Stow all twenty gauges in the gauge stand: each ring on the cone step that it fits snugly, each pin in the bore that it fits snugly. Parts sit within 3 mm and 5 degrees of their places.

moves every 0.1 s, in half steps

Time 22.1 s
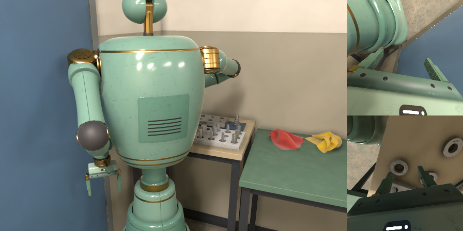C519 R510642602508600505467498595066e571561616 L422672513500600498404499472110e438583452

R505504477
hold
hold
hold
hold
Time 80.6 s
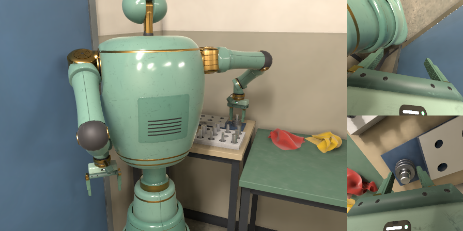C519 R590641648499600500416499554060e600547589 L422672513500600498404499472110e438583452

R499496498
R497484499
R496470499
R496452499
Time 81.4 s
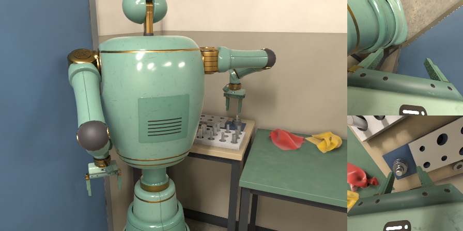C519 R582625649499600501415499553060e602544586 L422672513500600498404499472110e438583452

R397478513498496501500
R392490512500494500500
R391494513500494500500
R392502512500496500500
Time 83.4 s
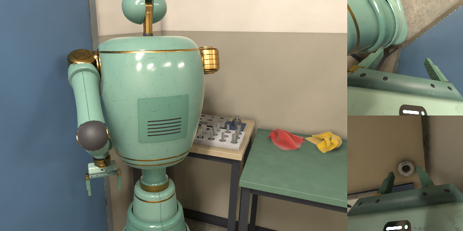C519 R473644663499600499407499537060e527561627 L422672513500600498404499472110e438583451

hold
hold
hold
hold
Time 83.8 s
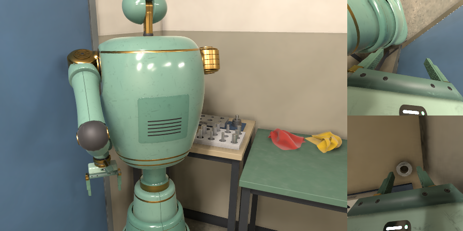C519 R472644663498600500407499537060e527561627 L422672513500600498404499472110e438583451

R504510499
R505522496
R503524497
R502520499
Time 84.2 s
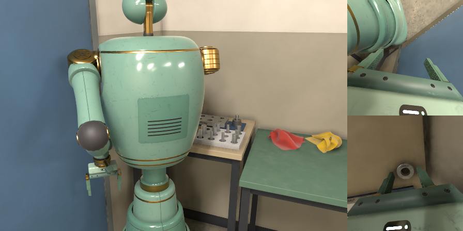C519 R473648663498600500407499537060e526563626 L422672513500600498404499472110e438583451

R500512500
R500506500
hold
hold
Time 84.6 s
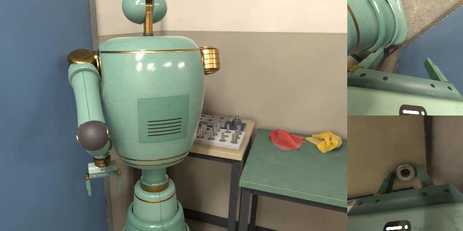C519 R473649663498600500407498537060e526565626 L422672513500600498404499472110e438583451

R500500500500500500460
R500500500500500500460
R500500500500500500460
R500500500500500500490
R500500500500500500490
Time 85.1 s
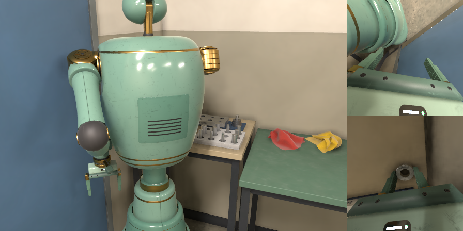C519 R473649663499600500407499537045e525565626 L422672513500600498404499472110e438583451

R500500500500500500490
hold
R504490499
R513480496
R537472492500502500500
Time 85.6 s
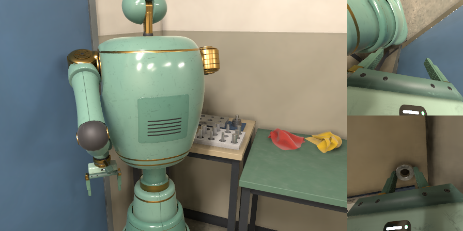C519 R475647663499600500407499537045e528563626 L422672513500600498404499472110e438583451

R566468489500504500500
R591468487500504500500
R603468487498504501500
R607468486497506499500
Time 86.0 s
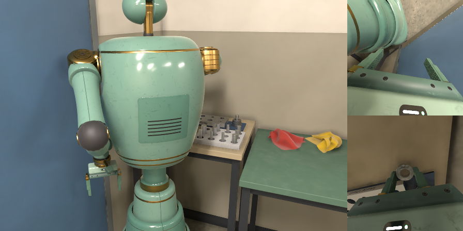C519 R495640660498600501408498540045e547557626 L422672513500600498404499472110e438583451

R606466484497506499500
R604470485500506500500
R605476487500504500500
R604478491497504499500
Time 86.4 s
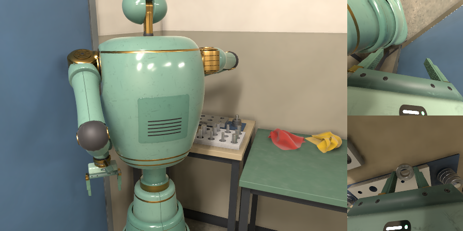C519 R517634657498600501410498543045e568551620 L422672513500600498404499472110e438583451

R604478491497506499500
R608482490499506498500
R609484487500506500500
R607484486500506500500
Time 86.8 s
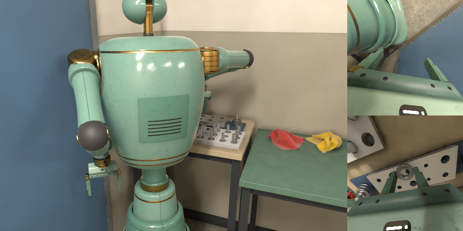C519 R540631655498600500412498547045e584548609 L422672513500600498404499472110e438583451

R604482485
R606484484499504498500
R608486482499506498500
R608492484500506500500
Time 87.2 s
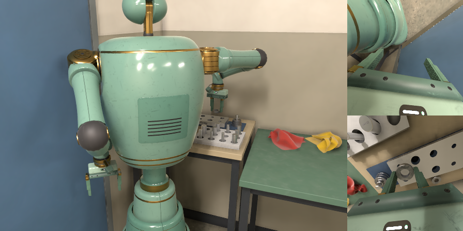C519 R564628651498600500414498550045e596545596 L422672513500600498404499472110e438583451

R606496484500506500500
R605500487499506498500
R599502489499504498500
R577502492500504500500
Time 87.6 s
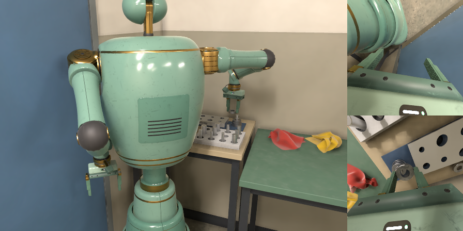C519 R586628648498600500416498554045e602545586 L422672513500600498404499472110e438583451

R548502493
R522506497
R506508500
R500506500499500498500
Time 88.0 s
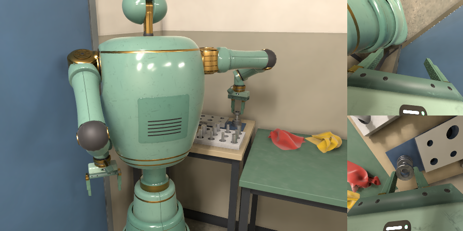C519 R590629648498600500416498554045e603545584 L422672513500600498404499472110e438583451

hold
hold
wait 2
R501500502
R503502503
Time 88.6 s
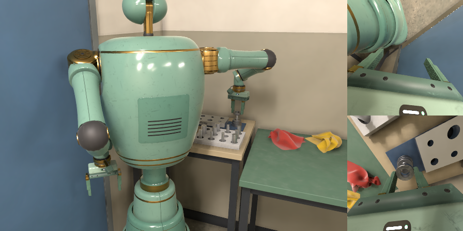C519 R590630648499600500416499554045e603545585 L422672513500600498404499472110e438583451

R503506501
R500514500
R498524501
R498532501
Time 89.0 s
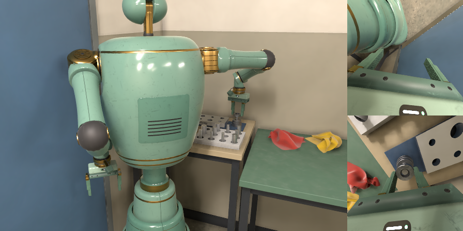C519 R591633648499600500416499554045e602546586 L422672513500600498404499472110e438583451

R500528500
R500516500
R500510500
R500506500
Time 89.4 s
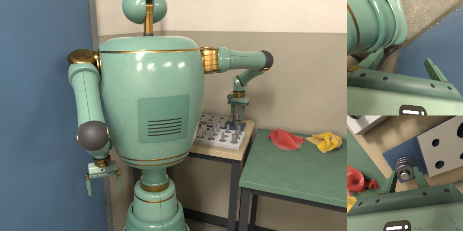C519 R591638648499600500416499554045e601547588 L422672513500600498404499472110e438583451

hold
hold
R500500500500500500514
R500500500500500500511
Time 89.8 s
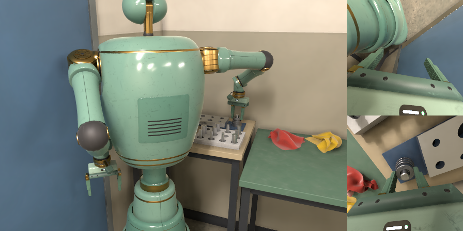C519 R591638648499600500416499554049e601547588 L422672513500600498404499472110e438583451

hold
hold
R500496500
R500478500
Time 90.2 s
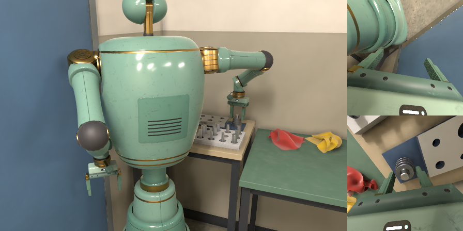C519 R591638648499600500416499554056e601547588 L422672513500600498404499472110e438583451

R498458501
R489448510502498499500
R475450525504496499500
R457466548506494498500
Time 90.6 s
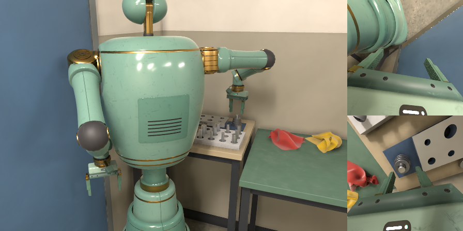C519 R588628651499600502415498553056e602545586 L422672513500600498404499472110e438583451

R441484565505492496500
R437502571507492496500e460500564
R438518569509492495500
R437530571509492495500
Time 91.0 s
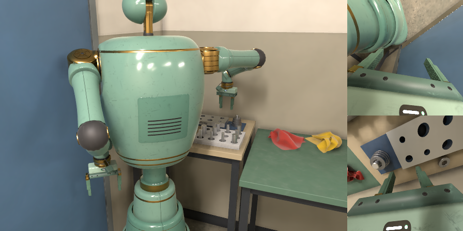C519 R575628666502600507412498548056e593546599 L422672513500600498404499472110e438583452

R433540572509490495500
R434546574510490497500
R437546571510492497500
R438544569509492495500
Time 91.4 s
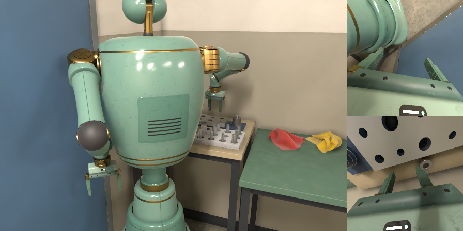C519 R561637681504599512409498542056e578552613 L422672513500600498404499472110e438583452

R437538565509490495500
R450526548510492497500
R468516531508494498500
R488508514
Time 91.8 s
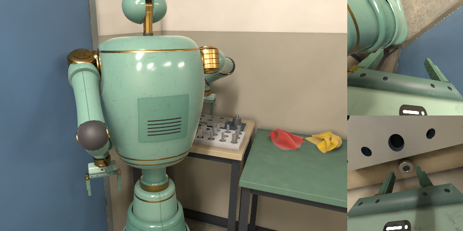C519 R551644692506598518407499537056e564558621 L422672513500600498404499472110e438583452

hold
hold
hold
R500508500
